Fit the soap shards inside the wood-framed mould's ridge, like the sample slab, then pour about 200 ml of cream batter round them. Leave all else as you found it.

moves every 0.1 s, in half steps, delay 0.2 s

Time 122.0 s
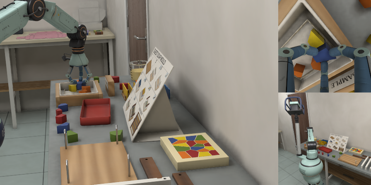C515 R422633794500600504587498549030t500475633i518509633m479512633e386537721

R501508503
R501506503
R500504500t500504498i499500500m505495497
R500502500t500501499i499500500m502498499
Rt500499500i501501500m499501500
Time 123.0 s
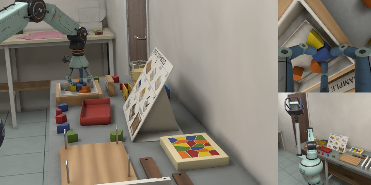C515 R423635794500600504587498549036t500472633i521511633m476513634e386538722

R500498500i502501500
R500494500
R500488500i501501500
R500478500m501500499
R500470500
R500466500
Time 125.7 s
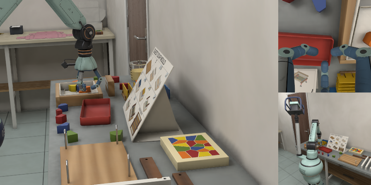C515 R440626725500600501531499595031t500476633i520512632m479512633e394501683

R515498440498488499500
R510500461497492501500
R504500482
R501500496498500499500
hold
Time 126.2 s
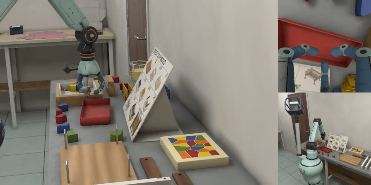C515 R444625707499600500517500599031t500476633i520512632m479512633e396499676

hold
hold
B500501500
B500503500
B500506500
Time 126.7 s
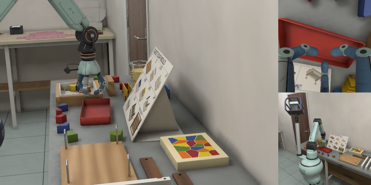C515 R444625707500600500517500598031t500476633i520512632m479512633e396499676

B501508500
B501510500
B501512500
B501514500
R500500500 B502517500
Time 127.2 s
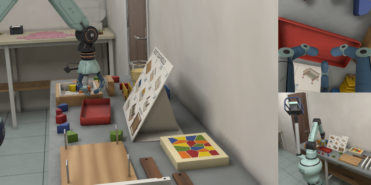C515 R443625711500600500517500598031t500476633i520512632m479512633e395499679

B502519500
B502520500
B502522500
B502524500
B502526500
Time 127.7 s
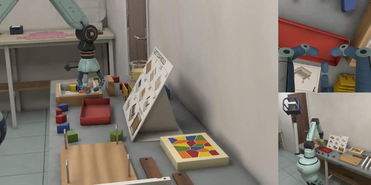C515 R442625721500600500517500598031t500476633i520512632m479512633e394499688

B502528500
B503529500
B503530500
B503532500
B503534500
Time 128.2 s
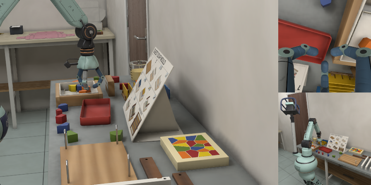C515 R440625737500600500517500598031t500476633i520512632m479512633e391499706

B503535500
B503536500
B503536500
B503537500
B503538500
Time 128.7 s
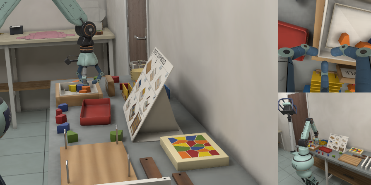C515 R437625757500600500517500598031t500476633i520512632m479512633e389499726

B504539500
B504539500
B504540500
B503540500
B503540500
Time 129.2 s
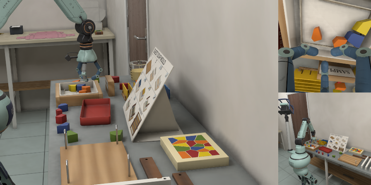C515 R434625778500600500517500598031t500476633i520512632m479512633e386499747

B504540500
B504540500
B504540500
B503539500
B503539500
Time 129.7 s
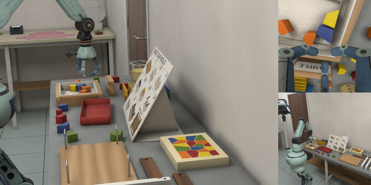C515 R431625800500600500517501598031t500476633i520512632m479512633e383499769

B503537500
B504538500
B503536500
B503534500
B503534500
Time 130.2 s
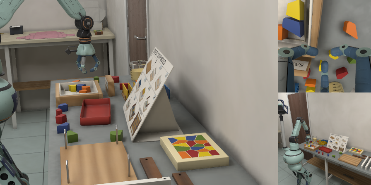C515 R428626821500600499517501598031t500476633i520512632m479512633e380499790

B503533500
B503531500
B503530500
B502529500
B502528500
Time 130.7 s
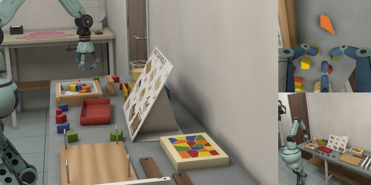C515 R426625838500600499517501598031t500476633i520512632m479512633e378499807

B502526500
B502523500
B502521500
B502519500
B502518500
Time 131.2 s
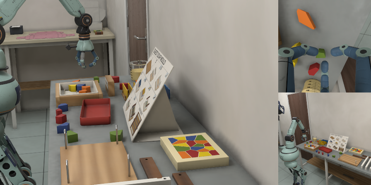C515 R424625851500600499517501598031t500476633i520512632m479512633e376499819

B502515500
B501514500
B501511500
B501509500
B500507500
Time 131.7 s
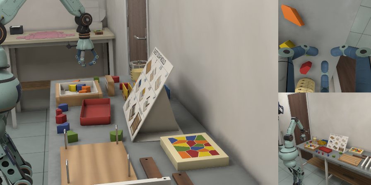C515 R423625860500600500517501598031t500476633i520512632m479512633e375499828

B500505500
hold
hold
hold
hold
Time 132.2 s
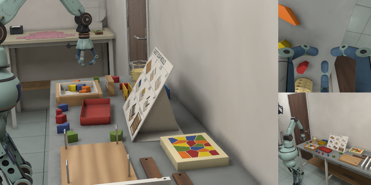C515 R422625862500600499517501598031t500476633i520512632m479512633e374499831

hold
R512500490
R525502479
R534506470
R539508467
